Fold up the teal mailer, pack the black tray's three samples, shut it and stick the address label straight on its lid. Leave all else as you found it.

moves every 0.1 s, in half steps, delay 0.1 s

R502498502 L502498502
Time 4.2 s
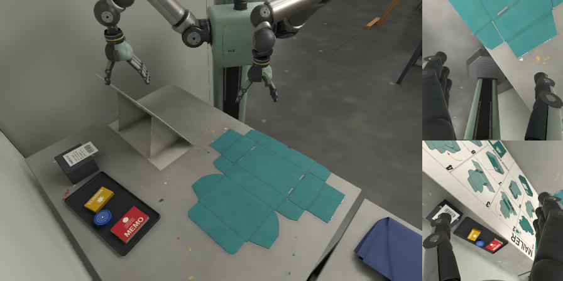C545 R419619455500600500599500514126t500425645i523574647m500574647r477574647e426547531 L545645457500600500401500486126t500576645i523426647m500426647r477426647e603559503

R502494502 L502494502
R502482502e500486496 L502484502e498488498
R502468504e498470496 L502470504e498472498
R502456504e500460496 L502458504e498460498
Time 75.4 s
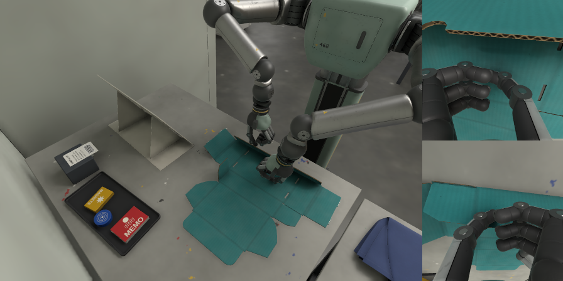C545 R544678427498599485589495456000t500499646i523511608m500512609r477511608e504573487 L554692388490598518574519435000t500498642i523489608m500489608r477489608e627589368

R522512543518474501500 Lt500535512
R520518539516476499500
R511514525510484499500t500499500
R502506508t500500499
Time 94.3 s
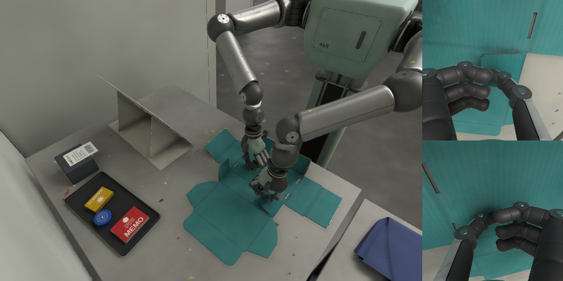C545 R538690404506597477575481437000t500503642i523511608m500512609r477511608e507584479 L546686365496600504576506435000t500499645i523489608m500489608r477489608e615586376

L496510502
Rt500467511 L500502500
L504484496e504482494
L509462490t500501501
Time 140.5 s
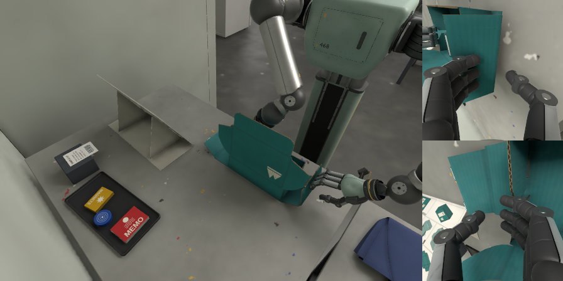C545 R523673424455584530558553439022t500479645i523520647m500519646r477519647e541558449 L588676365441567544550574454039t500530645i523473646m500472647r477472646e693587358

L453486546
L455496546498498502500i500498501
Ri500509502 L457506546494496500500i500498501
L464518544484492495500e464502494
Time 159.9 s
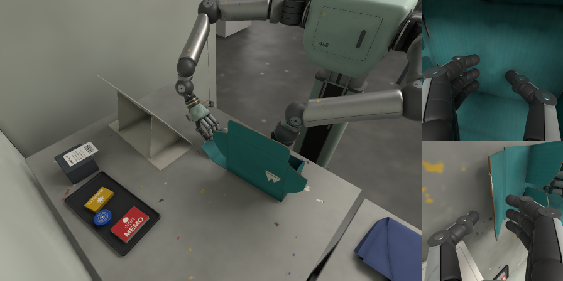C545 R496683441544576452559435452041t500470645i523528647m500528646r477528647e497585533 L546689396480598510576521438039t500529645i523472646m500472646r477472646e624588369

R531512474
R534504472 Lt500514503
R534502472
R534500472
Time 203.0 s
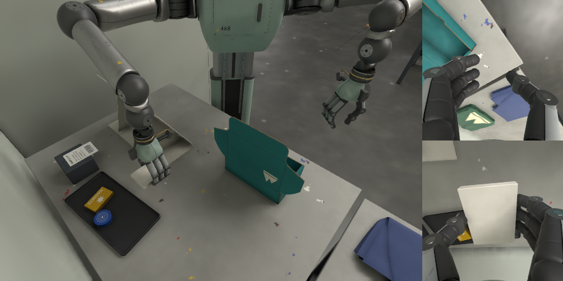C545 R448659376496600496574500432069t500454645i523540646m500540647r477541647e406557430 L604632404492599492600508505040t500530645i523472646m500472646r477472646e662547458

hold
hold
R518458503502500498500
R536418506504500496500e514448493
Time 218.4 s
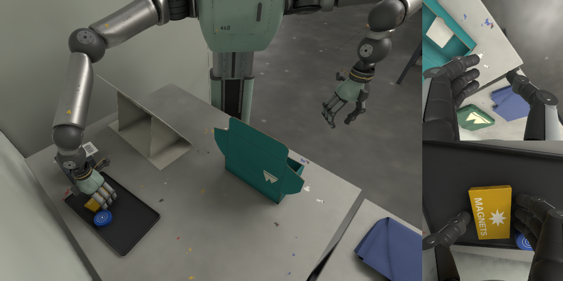C545 R395689369501600500590499455069t500456645i523543646m500543647r477542647e405575432 L603631404492599492600508505040t500530645i523472646m500472646r477472646e662547458

Rt500505500i500495500m500495500r500495500
R500498504t500505500i500495500m500495500r500495500
Rt500505500i500495500m500495500r500495500
Rt500505500i500495500m500495500r500495500
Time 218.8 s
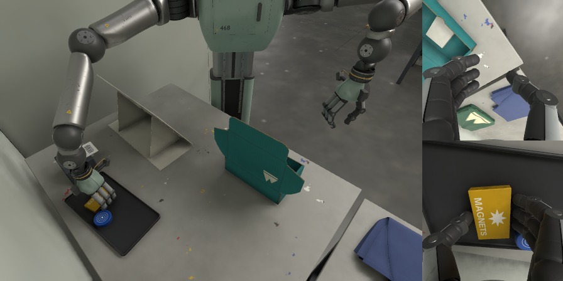C545 R395689370501600500590499456060t500461645i523537646m500538647r477538647e405575432 L603631404492599492600508505040t500530645i523472646m500472646r477472646e662547458

Rt500505500i500495500m500495500r500495500
Rt500499500i500500501m500495500r500495500
Rt500499500m500495500r500499500
Rt500505500i500498500m500499500r500498500
Rt500512498i500495499m500497499r500497499
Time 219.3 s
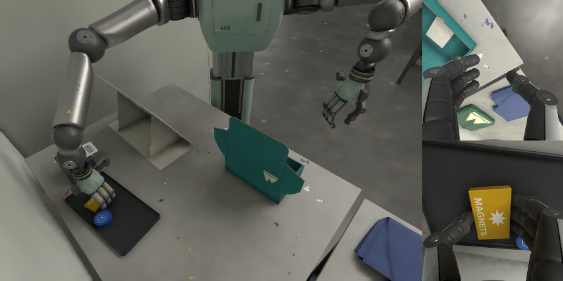C545 R395689370501600500590499455053t500463645i523534647m500533647r477533647e405575432 L604631404492599492600508505040t500530645i523472646m500472646r477472646e662547458

Rt500518496i500492498m500495499r500494499
Ri500491498m500493498r500493498
R502498502t500516496i500491498m500491498r500491498
hold
Rr500491499
Rm500492499
hold
R502488502
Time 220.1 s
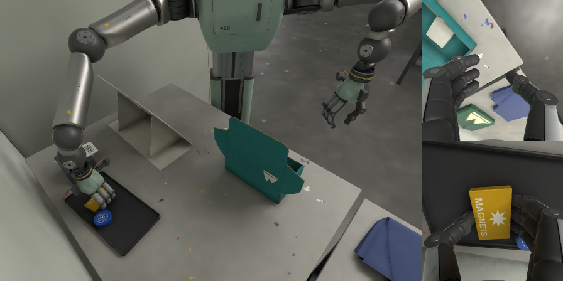C545 R395689370500600500590499455050t500466645i523533646m500533646r477533646e405575432 L603631404492599492600508505040t500530645i523472646m500472646r477472646e662547458

R502456502
R502424502
R508410504502502502500
R520406505502504500500
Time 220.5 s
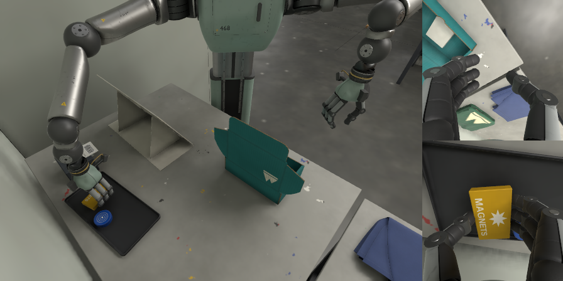C545 R395681369500600499590499455050t500466645i523533646m500533646r477533647e402570434 L603631404492599492600508505040t500530645i523472646m500472646r477472646e662547458

R536412506502506500500
R552420507502506500500
R568430510500508500500e498462506
R582438510500510500500
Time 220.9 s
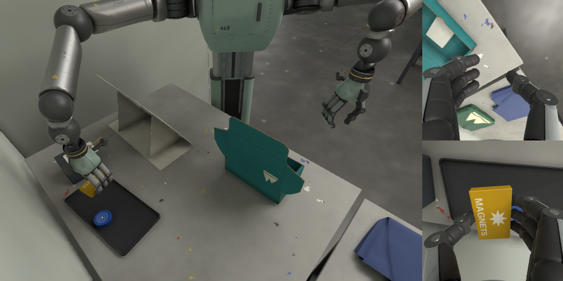C545 R402662371500600500588500452050t500466645i523533646m500533646r477533647e398561438 L603631404492599492600508505040t500530645i523472646m500472646r477472646e662547458

R587446513500510500500
R593448513500510500500e513470489
R594450511500512500500e521460481
R594450511500512500500e527458475
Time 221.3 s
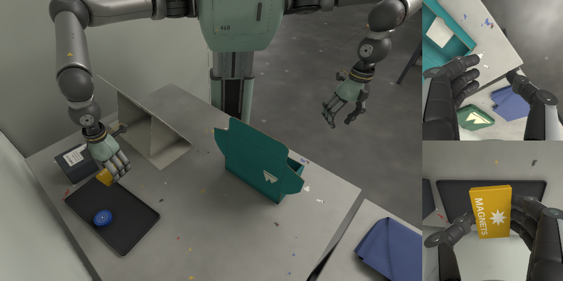C545 R421650373499600500584500446050t500466645i523533646m500533646r477533647e398554439 L603632404492599492600508505040t500530645i523472646m500472646r477472646e662547458

R591450513502512498500e529460476
R591450513502512498500e535454474
R591452515500510500500e537458474
R591454519500510500500e537460476
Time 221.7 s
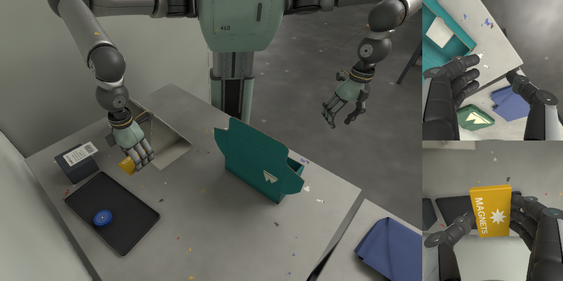C545 R441639376500600500578500438050t500466645i523533646m500533646r477533647e404544435 L604632404492599492600508505040t500530645i523472646m500472646r477472646e662547458

R591458529500510498500e537460480
R586464541500506500500e531470484
R585470553500504500500e527476485
R581478561500504498500e531466490
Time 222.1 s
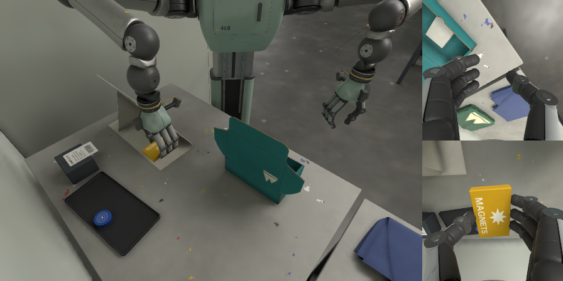C545 R461630382499600500574501433050t500466645i523533646m500533646r477533647e411536431 L604632404492599492600508505040t500530645i523472646m500472646r477472646e662547458

R576484568e529468492
R572488574e527482489
R574490576e529488484
R572492574e537488480
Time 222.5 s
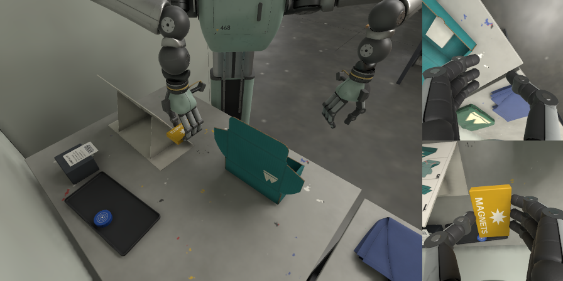C545 R478627397499600500573501432050t500466645i523533646m500533646r477533647e417530429 L604632404492599492600508505040t500530645i523472646m500472646r477472646e662547458

R574494574e547490475
R576498568e556490471
R581504565
R585508563
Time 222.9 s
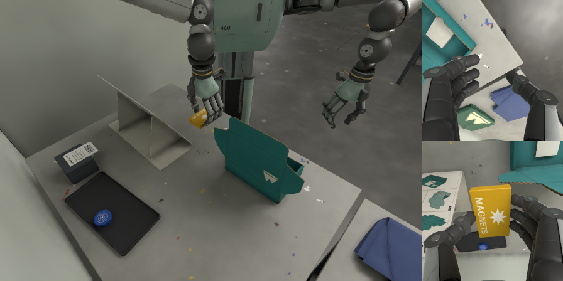C545 R494626412499600500573501432050t500466645i523533646m500533646r477533647e427527424 L604632404492599492600508505040t500530645i523472646m500472646r477472646e662547458

R587514555
R588522541498500498500e598508465
R585536517e598520467
R581548490e592534471
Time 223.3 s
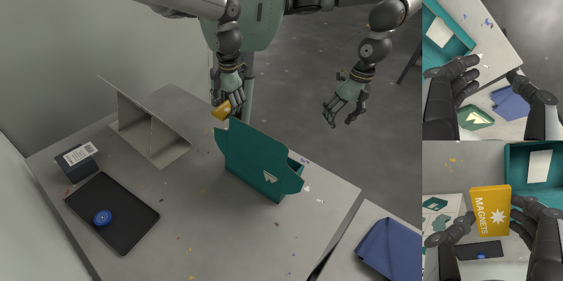C545 R513630424499600500573501432050t500466645i523533646m500533646r477533647e447527416 L604632404492599492600508505040t500530645i523472646m500472646r477472646e662547458

R572558466
R561560453e561558477
R557562447500500500500e557564479
R555562447e563554487
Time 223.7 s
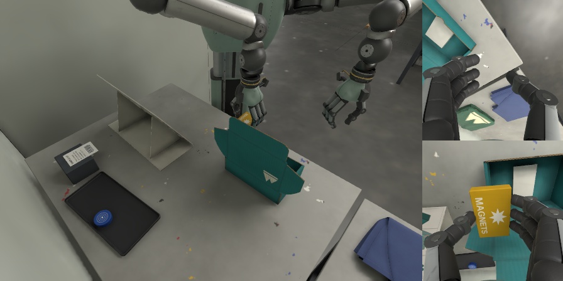C545 R530642418500600501573501432050t500466645i523533646m500533646r477533647e465537410 L604632404492599492600508505040t500530645i523472646m500472646r477472646e662547458

R557562449
R555562453
R544568460
R530572470
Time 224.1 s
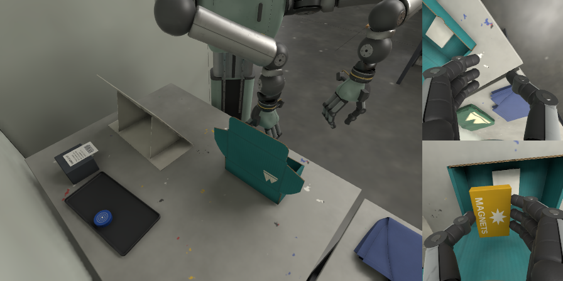C545 R543656407499600501573502432050t500466645i523533646m500533646r477533647e479548408 L604632404492599492600508505040t500530645i523472646m500472646r477472646e662547458

R515576481
R507574490e526548501
R502570496
R502560496
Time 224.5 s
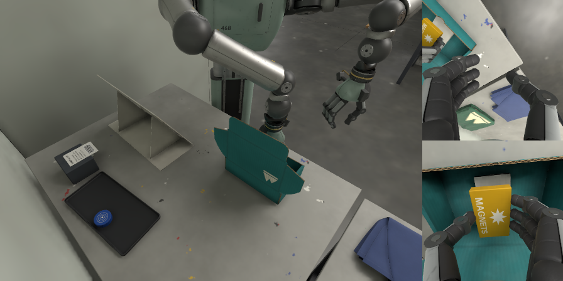C545 R549673402499600501573502431050t500466645i523533646m500533646r477533647e487560408 L604632404492599492600508505040t500530645i523472646m500472646r477472646e662546458

R500548500e506544504
R498534502498498500500e496542504
R496516502
hold
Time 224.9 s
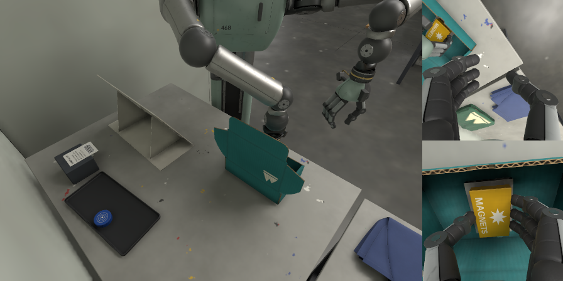C545 R549684401499600501573501432050t500466645i523533646m500533646r477533647e489570409 L604632404492599492600508505040t500530645i523472646m500472646r477472646e662546458

R498498502
hold
hold
hold
R496498502
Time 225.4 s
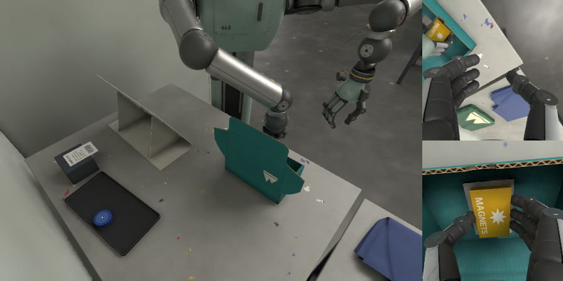C545 R549685401499600500573501432050t500466645i523533646m500533646r477533647e489571409 L604632404492599492600508505040t500530645i523472646m500472646r477472646e662546458

hold
hold
hold
R498502502
R498506502
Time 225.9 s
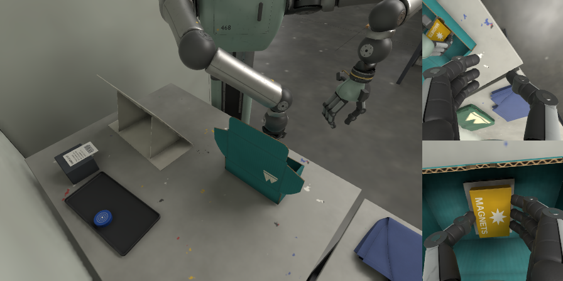C545 R549685401499600500573501432050t500466645i523533646m500533646r477533647e489571409 L604632404492599492600508505040t500530645i523472646m500472646r477472646e662546458

R496508504
R498496502
R498496502
hold
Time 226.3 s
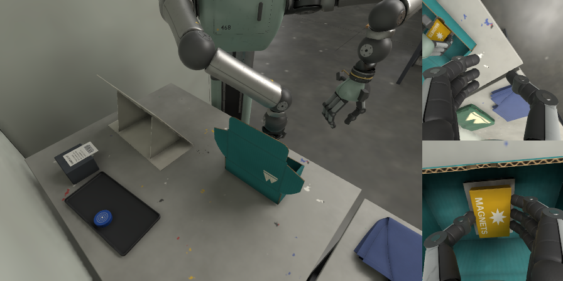C545 R549685401500600500573500432050t500465645i523533646m500533646r477533647e488571409 L604632404492599492600508505040t500530645i523472646m500472646r477472646e662546458

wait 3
Rt500509498i500495499m500495499r500495499
Rt500501500i500499500m500499500r500499500
Rt500499500i500501500m500501500r500501500
hold
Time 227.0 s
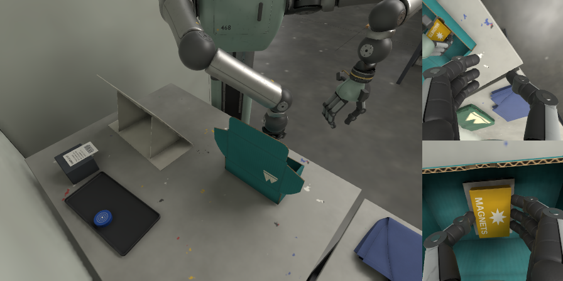C545 R549685401499600500573501432051t500465645i523533646m500533646r477533647e489571409 L604632404492599492600508505040t500530645i523472646m500472646r477472646e662546458

Rt500499500i500501500m500501500r500501500
Ri500501500m500502500r500502500
Rt500496500i500505500m500505500r500505500
Rt500491500i500508500m500508500r500508500
Rt500489500i500511500m500510500r500511500
